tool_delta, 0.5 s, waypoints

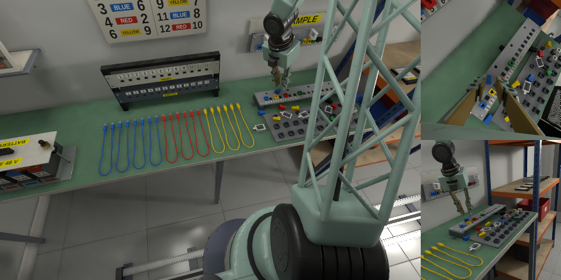R 347 624 739, 33 93 14, 65 -11 -75, 30. Base. Camera 1579, 0 84 55, 100 0 0

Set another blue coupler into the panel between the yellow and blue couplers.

R479500486509522502500 B500500500
